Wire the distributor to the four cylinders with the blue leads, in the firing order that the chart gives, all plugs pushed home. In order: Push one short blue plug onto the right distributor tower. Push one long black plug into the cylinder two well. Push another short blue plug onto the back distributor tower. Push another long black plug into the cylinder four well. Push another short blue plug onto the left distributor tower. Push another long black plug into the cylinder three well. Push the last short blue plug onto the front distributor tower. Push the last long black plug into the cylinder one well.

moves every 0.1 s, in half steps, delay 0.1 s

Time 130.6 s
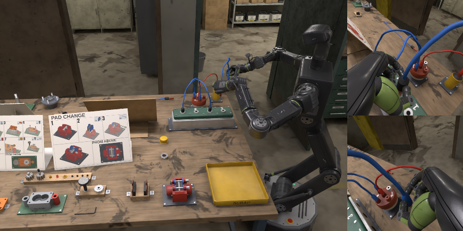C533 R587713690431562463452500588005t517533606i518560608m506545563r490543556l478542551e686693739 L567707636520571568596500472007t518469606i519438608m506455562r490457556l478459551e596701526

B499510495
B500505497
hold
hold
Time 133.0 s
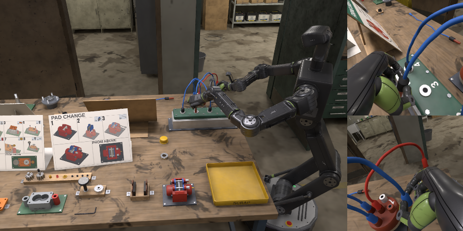C533 R563735685421559516519499598005t518533606i518560608m506545563r490543556l478542551e650714705 L530734629507587548599501484007t519469607i518439607m506455562r490457556l478458551e590705536

hold
R503496501 L503496501
hold
R501498502 L504496502
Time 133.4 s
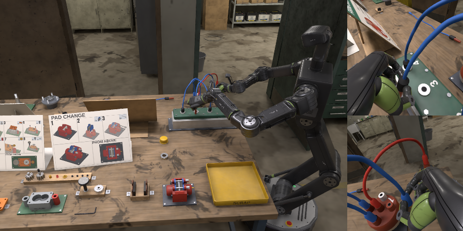C533 R563736685421559516519499598005t518533606i518560608m506545563r490543556l478542551e650715704 L530735629507587549599501484007t519469607i518439607m506455562r490457556l478458551e590705536

R492500503 L505498508504500500500
R482500505e492508484 L506500517512500500500
R468502506e491516475 L506504524521500499500
R458506508503500501500e484506472 L508506531525500498500
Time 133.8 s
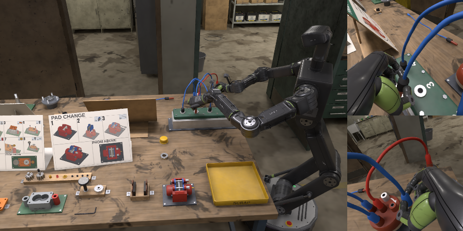C533 R557737686421559516519499598005t518533606i518560608m506545563r490543556l478542551e649717702 L530736634508581558599502484007t519469607i518439607m506455562r490457556l478458551e591708537

R454506510t500506498 L510508534527500497500
R456504509t501508497i502491495 L510506534527500497500
R465502508501500502500t501509496i502490494 L510504530522500498500
R476500506t501511495i502488493 L509502521516500499500
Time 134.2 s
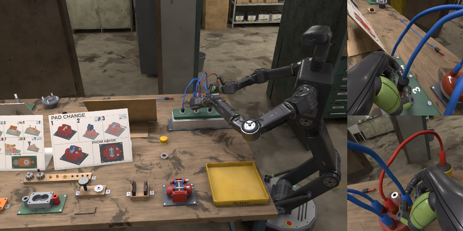C533 R548738688420558517519497598004t518533606i518560608m506545563r490543556l478542551e645715696 L532737641509570571599503484007t519469607i518439607m506455562r490457556l478458551e593713538

R491498504t501509496i502489494 L507498510510500501500
Rt500505498i501493496 L505498504e498496501
Le497494502
hold
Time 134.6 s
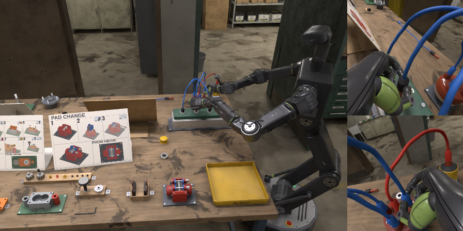C533 R547738688420558517519497598004t518533606i518560608m506545563r490543556l478542551e644715695 L532737642509567573599504484007t519469607i518438607m506455562r490457556l478458551e593714538

Lt499495498
hold
R504498502 L504496502
L505496504
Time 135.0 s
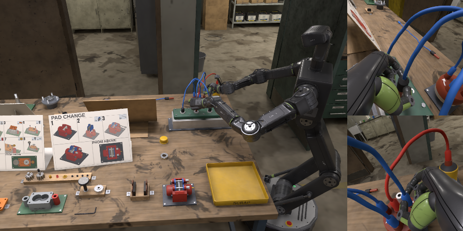C533 R547738688420558517519497598004t517533606i518560608m506545563r490543556l478542551e644715695 L532737642509568573599503484008t518469607i518438607m506455562r490457556l478458551e593714538

hold
R503498501
hold
R503498501
R504502502 L504500502
R504506502 L504506502
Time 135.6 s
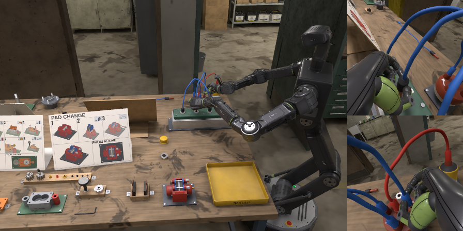C533 R547739688420558517519497598004t517533606i518560608m506545563r490543556l478542551e644715695 L532737642509568573599503484008t518469607i518438607m506455562r490457556l478458551e593714538

R503508505 L501510502
R502506503 L501508502
R502504503 L501504502
R501500502 L501502502
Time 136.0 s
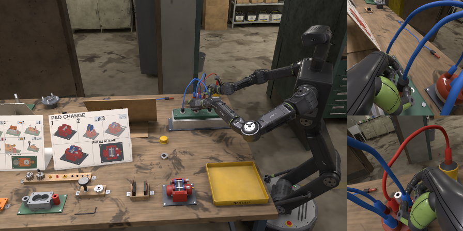C533 R547741689420558517519497598004t517533606i518560608m506545563r490543556l478542551e645716695 L532739642509568573599503484008t518469607i518438607m506455562r490457556l478458551e593715539

R501502502 L502502503
R503504501 L504504502
R504508502 L503508501
R503512501i502492495 L503510501t499494497i502508497
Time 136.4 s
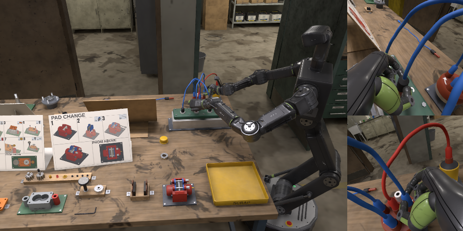C533 R546741689420558517519497598004t517533606i518560608m506545563r490543556l478542551e645717695 L532741643509568573599503484008t518469607i518438607m506455562r490457556l478458551e594716539

R504514500t501507497i502491495 L503510501
Rt500509497i502490495
Rt500510496i502488493
Rt500512495i502487492
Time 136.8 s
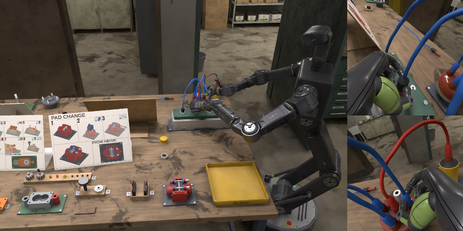C533 R547743689420557517519497598004t518533606i519560607m506545563r490543556l478542551e645717694 L532742642509568573599503484007t518469606i519438608m506455562r490457556l478458551e594716539

R503506501t501513494i503486491
hold
Ri503486492
hold
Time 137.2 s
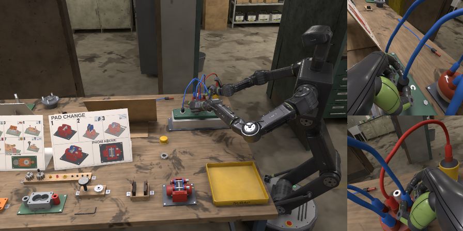C533 R547743689420557517519497598004t518533606i518560607m506545563r490543556l478542551e645717694 L532742642509568573599503484007t518469606i519438608m506455562r490457556l478458551e594716539

R503506501499500498500 L503500501498500501500
R503508501498500497500t501514494i503485491 L503506501496500500500
R504510500496500493500 L501512502490500499500
R503516501495500492500 L501512502481500500500i501509496
R503522501496500491500 L503514501475500502500t499492497i501510495
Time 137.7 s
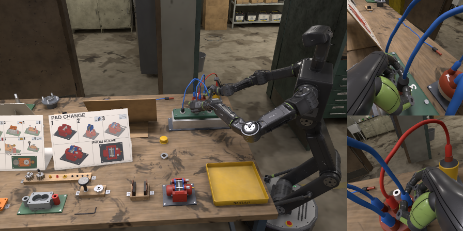C533 R547743689422560516519498598004t519533606i520560607m506545563r490543556l478542551e645717694 L532743642509571570599503484007t518469606i519438608m506455562r490457556l478458551e593715541

R503528501496500491500 L503518501474500500500t499491496i501511494
R504532500496500493500 L501520502476500499500t499489495i501513493
R504532500497500495500e500504496 L502524499481498500500t500487494i502514492
R504534500t500514493i501486493 L503534498487498499500t500486493i503515491
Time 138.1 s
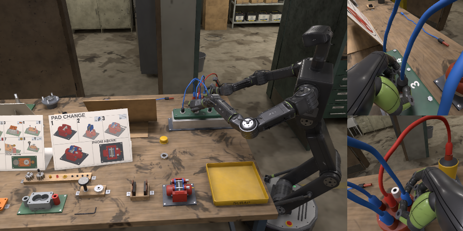C533 R547745689424563515519500598004t520533605i520560607m506545563r490543556l478542551e644717693 L532745642508582557599502484007t518469606i518438607m506455562r490457556l478458551e591713545

R504538500 L502544499493500497500i503515492
R503538501 L501550497
L502548496
L501546497
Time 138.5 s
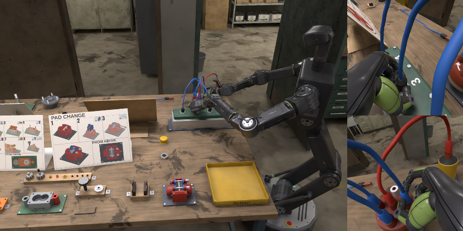C533 R547746689424563515519500598003t523534604i524559606m506545563r490543556l478542551e644717693 L532749642507583555599502484006t519468605i518438607m506455562r490457556l478458551e591715546

L501542497
L500544496
hold
hold
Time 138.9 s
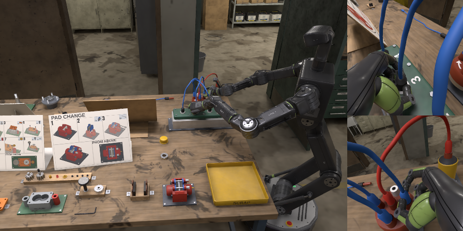C533 R547746689424563515519500598003t523534604i525559607m506545563r490543556l478542551e644717693 L532750642507583556599503484006t520468604i519438606m506455562r490457556l478458551e592715546

R501522502 L500530496
R501510502 L500516496
R501500502 L500504496
R502492503 L501492497e495488496
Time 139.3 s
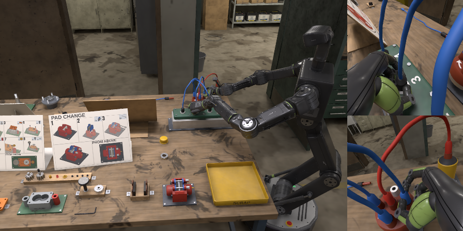C533 R547745689425565514519500598003t521534605i524559607m506545563r490543556l478542551e644717693 L532750642508584554599501484006t520468605i518439607m506455562r490457556l478458551e591715546

L501492497
R502494503 L501492497
Lt500487494
hold
Rt500511495i497488493 Lt500490496i502512494
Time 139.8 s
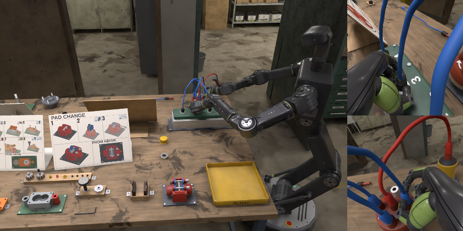C533 R547745689425565514519500598003t520534605i524559607m506545563r490543556l478542551e644717694 L532749642508584554599500484006t519468605i518439608m506455562r490457556l478458551e591713545

Rt500504498i498496498 Lt500496498i501504498
Rt500499500i501501500 Lt500501500i500499500
Rt500497500i501502500 Lt500504502i500497500
Rt500495500i502504500 Lt499505501i499495500
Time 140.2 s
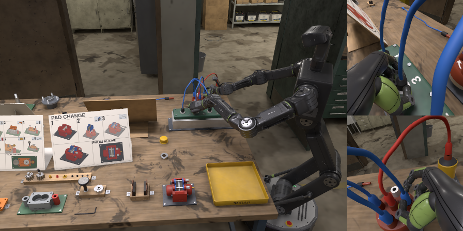C533 R547745689425564515519500598007t520531606i524561608m506545563r490543556l478542551e644716694 L532749642508584554599500484010t519471607i518436608m506455562r490457556l478458551e591713545

Rt499493501i498507500m500499505r500498504l501498503 Lt499507500i499492499m500501505r500502504l501502503
R503498501t497494501i496505500m500499506r500499504l500499503 Lt498507500i499495499m500502507r500501503l501503504
R504498500t497498501i495503500m500501507r500498507l501498505 Lt499503499m500501508r500502506l500501503
R506496498i496500500m500500506l500499503 L504498500t499500499m500500506r500501504l500500502
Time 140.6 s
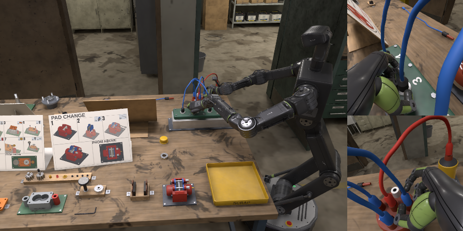C533 R547745689425564515519500598015t518525607i520567608m506544569r490541561l478540554e644716694 L532749642508584554599500484019t517477607i517430607m506457569r490458560l478460554e591713545

R513494499m500500505r500499505 L503494491m500500502r500500504
R524488496t500501500i498500500m500499503r500500502l500500502 L500486481t500499500m500500503r500500502l501500502
R534476494r500500502 L498476468r500500502
R545466492m500500501e512492526 L497466459m500500502r500500502l500500502
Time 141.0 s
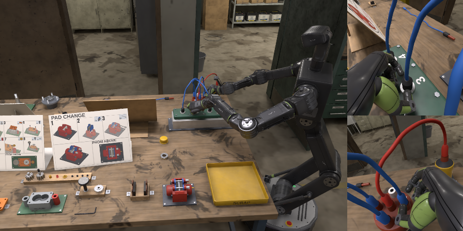C533 R551742688425564515519500598014t517526607i517567608m506543574r490540565l478540557e646717697 L531747638508584554599500484018t517476606i517430607m506457573r490459564l478460556e591712541

R548456493l501500502 L497454454r500500502
R545446492 L496444457l500500502
R544446498501496497500 L501442461r500501501
R542454506501490494500 L505444468497502499500
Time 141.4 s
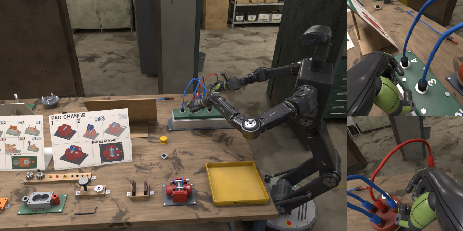C533 R561732686425565514518499598014t517527607i517567608m506544574r490540566l479540559e649714703 L530736628508584554599500485018t517476606i517430607m506457574r490459566l478460559e592707533

R539470516503480491500 L515452476494504502500l501501501
R539484523505474490500e539482556 L522462483494504502500
R539494527506470487500 L527468487494506502500
R539498527506468487500 L527470487494506502500
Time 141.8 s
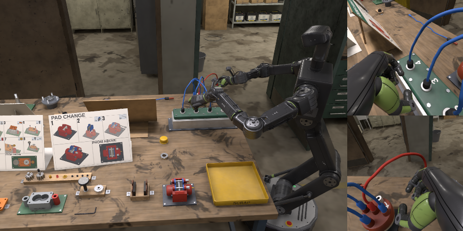C533 R569728690429571503499495600014t517527607i517567608m506544574r490540566l479540559e657711715 L534728623509586550598501481018t517476606i517430607m506457574r490460566l479461560e592702529

R539498527505468485500 L527470487494504502500
R540498529506466484500 L527470487492504503500
R541498526507466486500 L529470486492506503500
R541498526506468487500 L527470487493506500500
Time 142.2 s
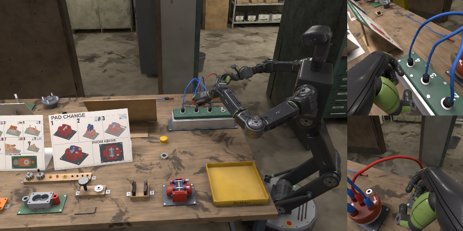C533 R578729696438578490474491596014t517527607i517567608m506544574r490540566l479540559e670708726 L539722620509589545597501478018t517476606i517430607m506457574r490460566l479461560e593699526

R541496526505468485500e562472541 L527470487493506500500
R541496526506468484500e563468538 L527472487494506502500
R540496524507468486500e557470530 L527472487494506502500
R539496523506468487500 L529472486492504503500
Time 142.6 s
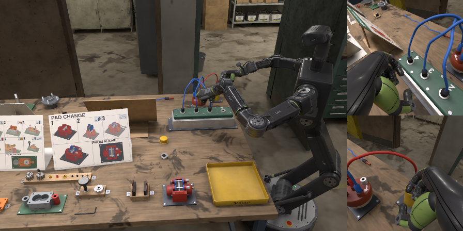C533 R588729701453586480448491585014t517527607i517567608m506544574r490540566l479540559e684701734 L546715617510591540596501473018t517476606i517430607m506457574r490460566l479461560e594696523

R538496525505466485500 L529470486492504503500
R537496524505466485500 L527470487494506502500e500478496
R536496522507468486500 L527470487493506500500
R532496520507468486500 L526472485493506500500
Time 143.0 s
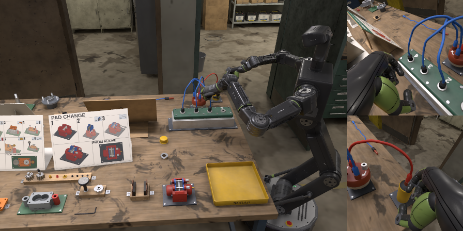C533 R595729705466591475430494571014t517527607i517567608m506544574r490540566l479540559e695696738 L551710614510593535596501470018t517476606i517430607m506457574r490460566l479461560e594692521

R530496521506468484500 L526470485494506502500
R528498518506468487500 L526472485494504502500
R523498514505474490500 L523476488494504502500
R518496510505482492500 L516484492496504500500
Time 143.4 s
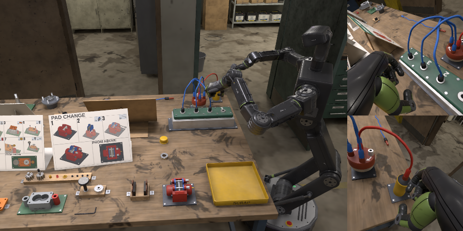C533 R601729709481595473415498553014t517527607i517567608m506544574r490540566l479540559e702693739 L556704611510595530594500467018t517476606i517430607m506457574r490460566l479461560e595689520

R510496505501490494500 L508490495
hold
R502498499500500500500
hold
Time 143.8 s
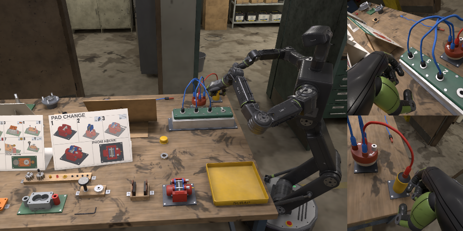C533 R602728710485595473413500549014t517527607i517567608m506544574r490540566l479540559e703692739 L557703610511595529594500466018t517476606i517430607m506457574r490460566l479461560e595689520

hold
hold
R501500497
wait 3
B500499501
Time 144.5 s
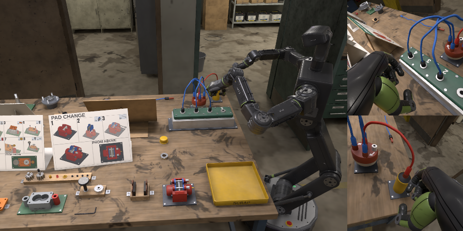C533 R602729710485595473413500549014t517527607i517567608m506544574r490540566l479540559e702692739 L557703610511595529594500466018t517476606i517430607m506457574r490460566l479461560e595689520

B500496502
B500492505
B500488507
B500483510
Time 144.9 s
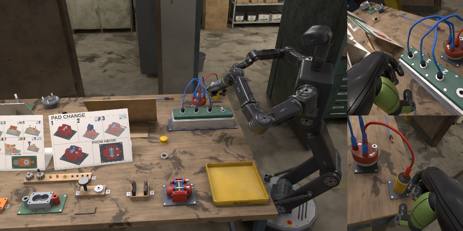C533 R602728711485595473412500548014t517527607i517567608m506544574r490540566l479540559e702692742 L558704611510595530595500468018t517476606i517430607m506457574r490460566l479461560e597689521

R504498502 B500479512
B500475515
B501471517
B501467520
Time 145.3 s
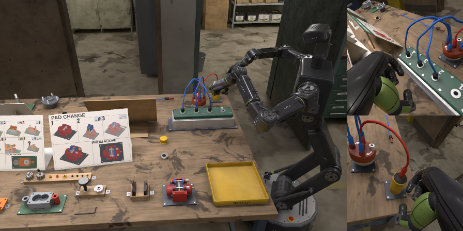C533 R602728718487595472410500544014t517527607i517567608m506544574r490540566l479540559e700692752 L563703616509595530596500472018t517476606i517430607m506457574r490460566l479461560e605689527

B501464522
L503498501 B500460524
B501457526
B501453528
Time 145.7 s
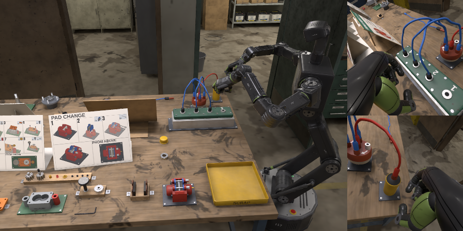C533 R600728727489595472407500537014t517527607i517567608m506544574r490540566l479540559e696692768 L569703622506595531598500480018t517476606i517430607m506457574r490460566l479461560e618689536

B501450530
B501447532
B502444534
B502442535
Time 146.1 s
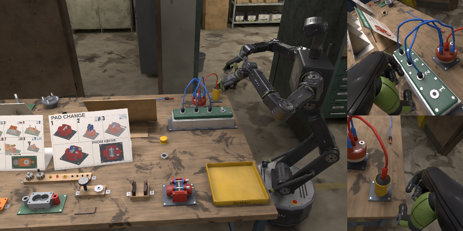C533 R598728737491595471404500529014t517527607i517567608m506544574r490540566l479540559e689692789 L576703630504595531599500488018t517476606i517430607m506457574r490460566l479461560e634689551

B502441536
B502438537
B502436539
B502435540
